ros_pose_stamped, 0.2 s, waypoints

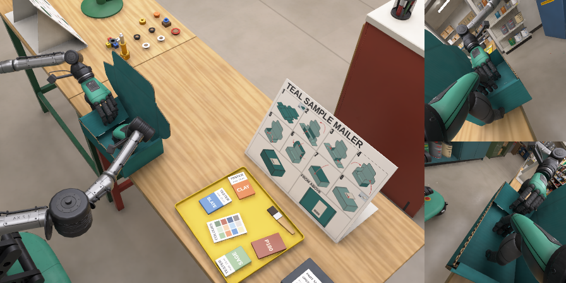R 598 -93 837, -1 1 -100, -9 100 1, 47, tips 15 16 124, 21 78 125, 4 78 125, -12 78 121, -27 80 109. L 597 61 866, -3 -27 -96, -7 96 -26, 49, tips 16 -18 124, 21 -81 125, 4 -82 125, -12 -79 121, -28 -81 109. Base. Camera 274 -983 2048, 38 48 -79, 79 -61 0
right_pose: {position: {x: 0.5975, y: -0.0926, z: 0.8372}, orientation: {x: 0.045, y: -0.999, z: -0.003, w: 0.002}}
right_gripper: {position: 0.0470}
right_thumb: {thumb_x: 0.0147, thumb_y: 0.0159, thumb_z: 0.1240}
right_index: {index_x: 0.0208, index_y: 0.0777, index_z: 0.1252}
right_middle: {middle_x: 0.0039, middle_y: 0.0781, middle_z: 0.1252}
right_ring: {ring_x: -0.0123, ring_y: 0.0782, ring_z: 0.1213}
right_little: {little_x: -0.0273, little_y: 0.0803, little_z: 0.1091}
left_pose: {position: {x: 0.5970, y: 0.0607, z: 0.8656}, orientation: {x: 0.032, y: -0.990, z: 0.134, w: 0.019}}
left_gripper: {position: 0.0488}
left_thumb: {thumb_x: 0.0156, thumb_y: -0.0180, thumb_z: 0.1238}
left_index: {index_x: 0.0211, index_y: -0.0814, index_z: 0.1254}
left_middle: {middle_x: 0.0043, middle_y: -0.0821, middle_z: 0.1248}
left_ring: {ring_x: -0.0124, ring_y: -0.0793, ring_z: 0.1213}
left_little: {little_x: -0.0277, little_y: -0.0813, little_z: 0.1095}
base: {forward: 0.0000, left: 0.0000, turn_left: 0.000}

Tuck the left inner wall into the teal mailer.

right_pose: {position: {x: 0.5964, y: -0.0940, z: 0.8237}, orientation: {x: 0.046, y: -0.999, z: 0.001, w: 0.009}}
right_gripper: {position: 0.0469}
right_thumb: {thumb_x: 0.0159, thumb_y: 0.0175, thumb_z: 0.1242}
right_index: {index_x: 0.0214, index_y: 0.0781, index_z: 0.1257}
right_middle: {middle_x: 0.0031, middle_y: 0.0821, middle_z: 0.1263}
right_ring: {ring_x: -0.0122, ring_y: 0.0783, ring_z: 0.1213}
right_little: {little_x: -0.0273, little_y: 0.0804, little_z: 0.1090}
left_pose: {position: {x: 0.6006, y: 0.0626, z: 0.8467}, orientation: {x: 0.010, y: -0.997, z: 0.071, w: 0.041}}
left_gripper: {position: 0.0391}
left_thumb: {thumb_x: 0.0156, thumb_y: -0.0231, thumb_z: 0.1237}
left_index: {index_x: 0.0211, index_y: -0.0765, index_z: 0.1254}
left_middle: {middle_x: 0.0043, middle_y: -0.0780, middle_z: 0.1248}
left_ring: {ring_x: -0.0124, ring_y: -0.0783, ring_z: 0.1213}
left_little: {little_x: -0.0277, little_y: -0.0764, little_z: 0.1095}
base: {forward: -0.0001, left: 0.0001, turn_left: 0.000}
